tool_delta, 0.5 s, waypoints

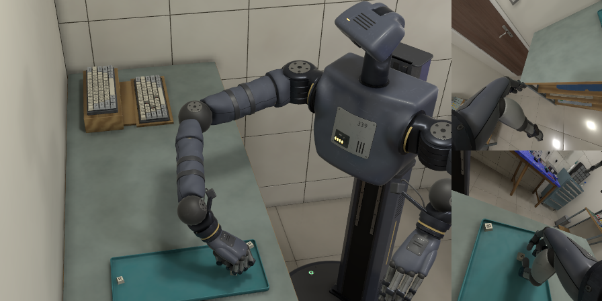R 28 1260 1145, 0 100 0, 97 0 -26, 8, tips 17 30 106, 18 64 108, 6 43 74, -10 40 67, -21 39 59. L 380 1061 922, 0 100 0, 68 0 74, 96, tips 15 12 123, 21 -106 124, 4 -106 125, -13 -107 122, -28 -104 102. Base. Camera 1284, 0 61 80, 100 -1 0

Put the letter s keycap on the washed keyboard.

R501500520500500500501t500500500i500500500m500500500r500500500l500500500 L500500500 B500500500
